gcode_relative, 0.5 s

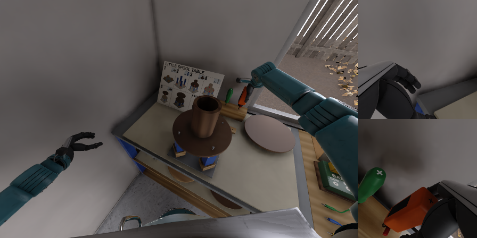R 651 -468 187, -4 -7 -100, 82 -58 0, 60, tips 15 9 124, 21 85 125, 4 84 125. L 457 344 156, 58 -58 -57, -71 -71 0, 57, tips 15 -11 124, 21 -83 125, 4 -83 125. Base. Head -6 48. Camera 126 -8 626, 66 -7 -74, -10 -99 0

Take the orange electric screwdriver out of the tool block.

T1 G91 G1 X13.5 Y11.3 Z-12.6 A3.7 B-2.7 C6.3 S60.1
